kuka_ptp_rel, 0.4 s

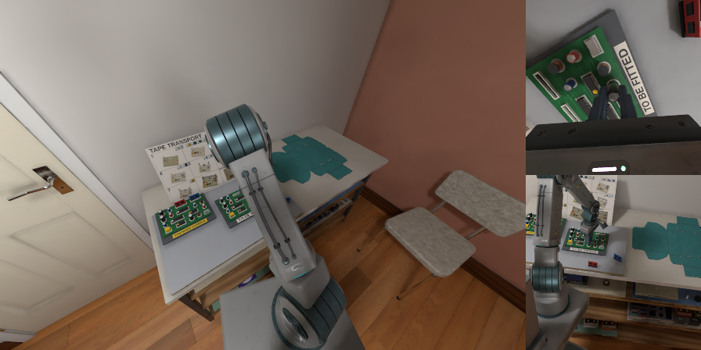R joints -27 35 -27 115 26 36 77, 513 45 66, 0 0 -100, -100 7 0, 16. Torso joints 511. Base. Camera 3 128 727, 70 -20 -69, -27 -96 0

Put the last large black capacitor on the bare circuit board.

PTP_REL {A1 0.49, A2 0.39, A3 0.54, A4 -0.03, A5 0.48, A6 -0.45, A7 -0.40}
GRIP(0.4)
